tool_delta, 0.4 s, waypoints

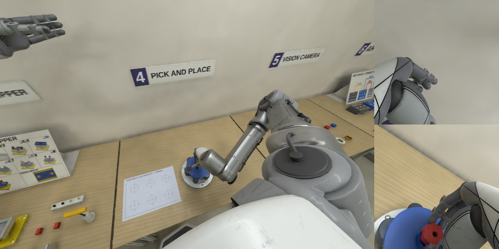R 65 645 339, 0 100 -1, -13 1 99, 31, tips 14 25 134, 27 72 135, 7 73 135, -11 46 60. L -381 49 437, 90 -9 43, 43 -1 -90, 104, tips 9 10 133, 25 -112 135, 7 -113 135, -11 -113 131. Camera 761, 0 71 70, 100 0 0

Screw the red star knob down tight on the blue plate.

R500500499499499554485t503537487i496483494m499484493r500500500 L500501501500500500500
